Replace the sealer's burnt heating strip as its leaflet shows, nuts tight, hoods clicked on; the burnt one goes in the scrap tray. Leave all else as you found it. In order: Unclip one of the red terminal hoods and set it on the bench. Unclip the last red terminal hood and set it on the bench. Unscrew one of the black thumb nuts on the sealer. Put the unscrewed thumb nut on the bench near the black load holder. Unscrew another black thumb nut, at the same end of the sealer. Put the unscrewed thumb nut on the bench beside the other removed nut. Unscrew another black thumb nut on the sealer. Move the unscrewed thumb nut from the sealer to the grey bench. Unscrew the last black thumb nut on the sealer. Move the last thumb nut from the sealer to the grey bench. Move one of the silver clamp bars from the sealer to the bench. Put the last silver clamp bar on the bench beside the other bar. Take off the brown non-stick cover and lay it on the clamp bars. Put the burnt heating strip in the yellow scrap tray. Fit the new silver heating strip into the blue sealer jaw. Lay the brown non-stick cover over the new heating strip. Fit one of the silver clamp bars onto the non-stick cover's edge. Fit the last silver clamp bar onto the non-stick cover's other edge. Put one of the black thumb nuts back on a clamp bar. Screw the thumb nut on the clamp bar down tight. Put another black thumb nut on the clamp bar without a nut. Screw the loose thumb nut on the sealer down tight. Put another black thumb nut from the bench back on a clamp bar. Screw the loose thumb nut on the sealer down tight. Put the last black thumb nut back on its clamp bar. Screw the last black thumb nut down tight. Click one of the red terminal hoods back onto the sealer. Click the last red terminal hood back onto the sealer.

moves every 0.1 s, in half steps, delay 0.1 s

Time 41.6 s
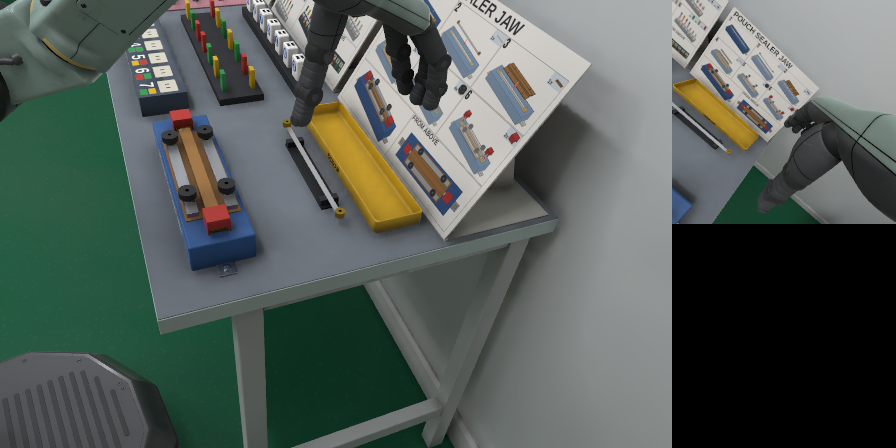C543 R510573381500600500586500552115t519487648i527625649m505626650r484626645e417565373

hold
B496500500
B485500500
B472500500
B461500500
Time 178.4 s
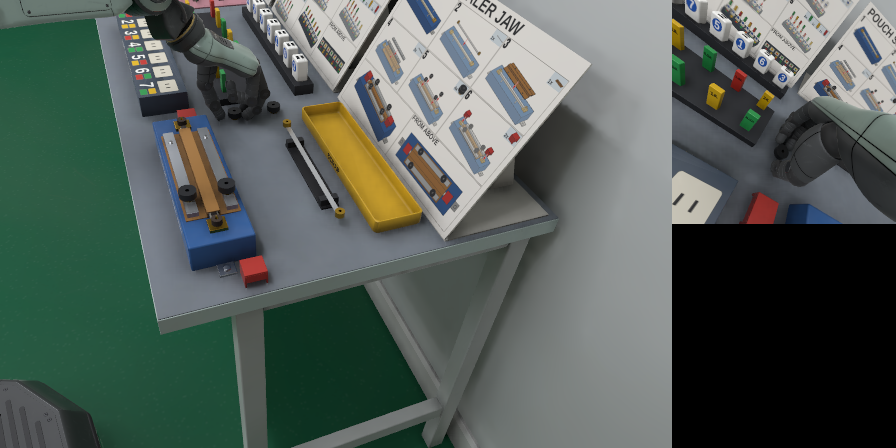C543 R460633469500600500593500538028t519532648i531580649m508580650r487549575e377553393

R500498500
R500478500r500500501
R500452500
R501424497500502500500
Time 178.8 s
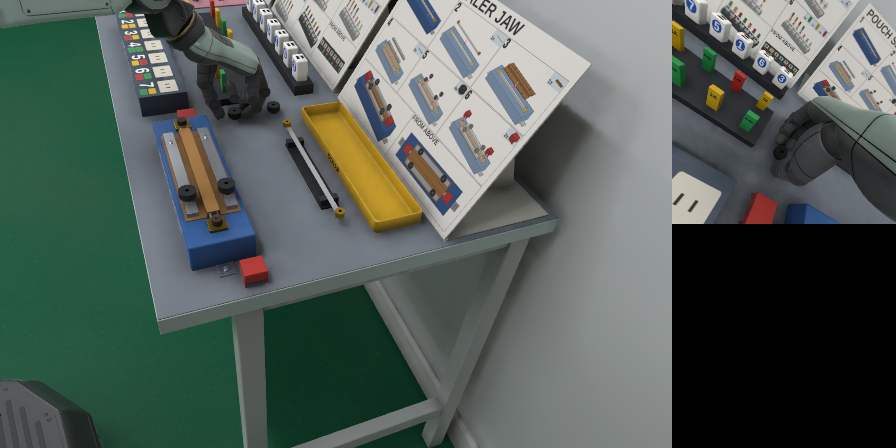C543 R460631469500600500593500537029t519532649i531580650m508581650r487548579e377553393

R501410490498508501500i500499500m500499500
R503428472498528501500
R505456453500548500500
R508482442498556501500
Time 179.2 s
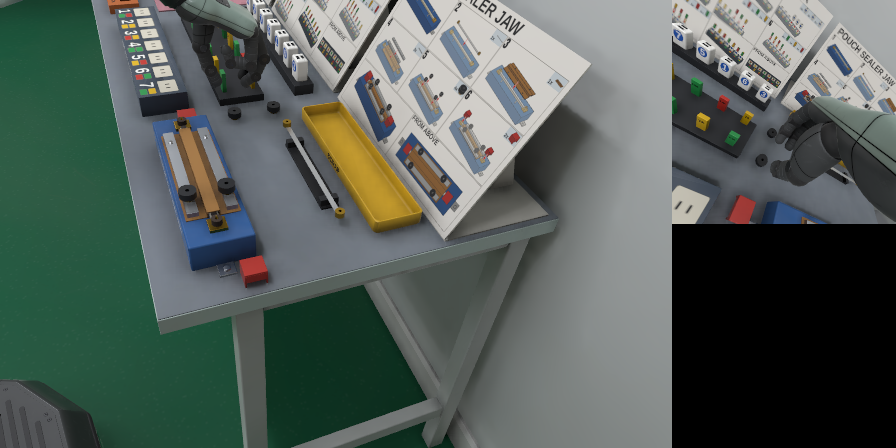C543 R461614466500600500596500528029t519532649i531580650m508580650r487548579e374555390

R508496440498558501500
R509500441498560501500
R508502440497560499500
R508502440497560499500
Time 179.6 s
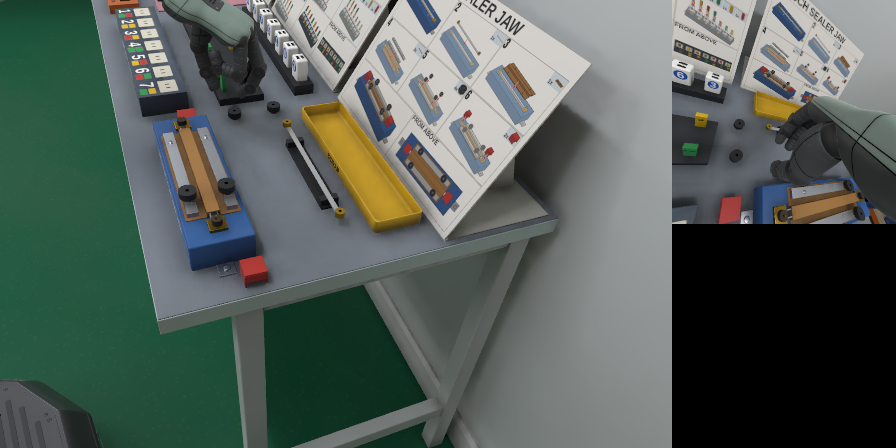C543 R462612454500600501599500484028t519532649i531579650m508580650r487548579e374555390

R508502440498560501500
R508500440498560501500
R508500440498560501500
R508502440498560501500
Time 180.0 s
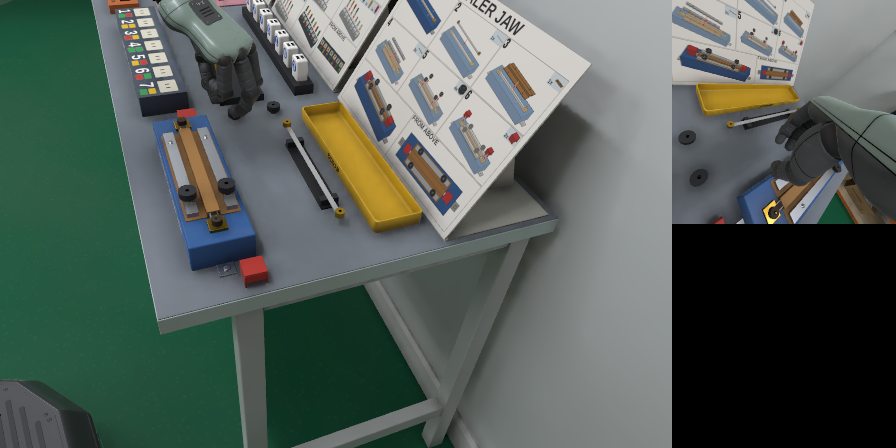C543 R464612440500600501581501442028t519532649i531579650m508580650r487548579e377554392

R509500441497558499500
R508500440497560502500
R510500439498560501500
R508500440498560501500
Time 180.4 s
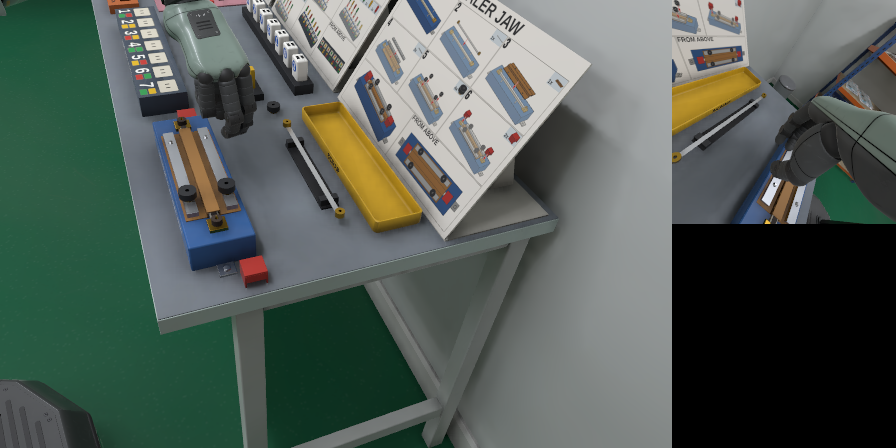C543 R465612427500600501548501412028t519532649i531579650m508580650r487548579e383550394

R508500440498560501500
R508500440498558501500
R507500438498558501500
R508500440498558501500
